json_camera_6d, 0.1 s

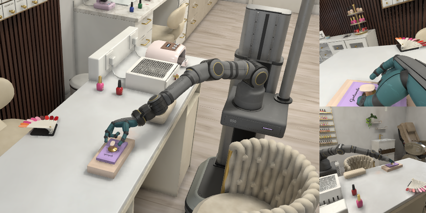R -167 125 1423, -30 84 -44, -95 -21 25, 25, tips 12 14 105, 13 65 106, 5 36 62. Camera 906, 7 -86 -50
{"arm": {"position": [-0.167, 0.125, 1.423], "rotation": [-0.115, -0.495, -0.862, -0.946, -0.212, 0.247], "gripper": 0.025, "thumb": [0.012, 0.014, 0.105], "index": [0.013, 0.065, 0.106], "middle": [0.005, 0.036, 0.062]}}

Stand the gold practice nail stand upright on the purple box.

{"arm": {"position": [-0.157, 0.093, 1.414], "rotation": [-0.115, -0.495, -0.862, -0.946, -0.211, 0.247], "gripper": 0.025, "thumb": [0.012, 0.014, 0.105], "index": [0.013, 0.065, 0.106], "middle": [0.005, 0.036, 0.062]}}
